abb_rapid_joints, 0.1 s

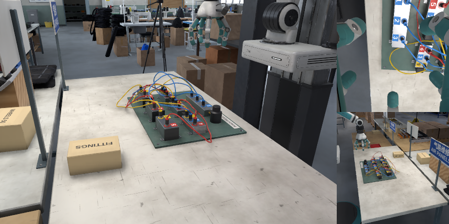R joints 0 -10 133 0 57 52, 399 4 289, 0 0 -100, 62 -78 0, 109, tips 0 -63 147, 59 -20 147, 37 50 147, -37 51 147, -59 -19 147. Torso joints 728. Base. Camera 915 960 437, -31 -87 -39, -94 34 0
MoveAbsJ [-0.5,-9.6,132.8,0.1,56.9,51.8], vmax, fine, tool0;
g_MoveTo 109.0;
Set_thumb [0.0,-62.7,146.9];
Set_index [59.5,-19.6,146.8];
Set_middle [36.6,50.4,146.7];
Set_ring [-36.7,50.7,146.7];
Set_little [-59.4,-19.4,146.5];
Set_torso [728.2];
Set_base [0.0,0.0,0.0];

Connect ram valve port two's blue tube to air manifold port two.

Stop;
